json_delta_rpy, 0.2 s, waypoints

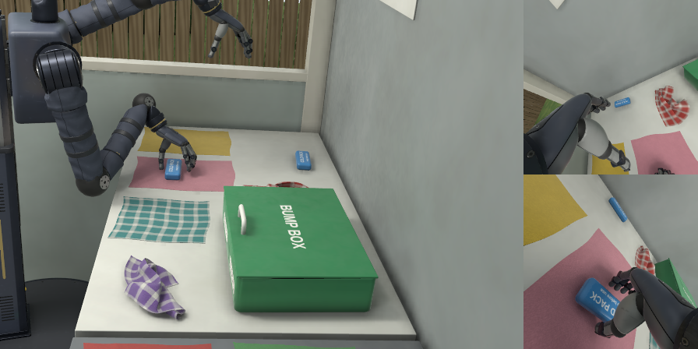R 424 -64 22, -6 -20 -98, 96 -26 0, 72, tips 15 2 124, 21 90 126, 4 89 125, -13 90 121, -27 88 109. L 568 -111 398, 0 0 -100, -100 0 0, 96, tips 15 12 123, 21 -106 124, 4 -106 125, -13 -107 122, -28 -104 102. Base. Camera -28 -1933 832, 34 85 -39, 94 -34 8

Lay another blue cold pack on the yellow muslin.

{"right": {"position": {"x": -0.1, "y": 0.0, "z": 0.0}, "grip": 0.74, "thumb": {"thumb_x": 0.2, "thumb_y": 1.6, "thumb_z": 0.0}, "index": {"index_x": 0.0, "index_y": 0.4, "index_z": 0.0}, "middle": {"middle_x": 0.1, "middle_y": 0.4, "middle_z": 0.0}, "ring": {"ring_x": 0.1, "ring_y": -0.4, "ring_z": 0.3}, "little": {"little_x": -0.4, "little_y": 3.9, "little_z": -0.9}}, "left": {"position": {"x": 0.0, "y": -0.2, "z": 0.0}}}
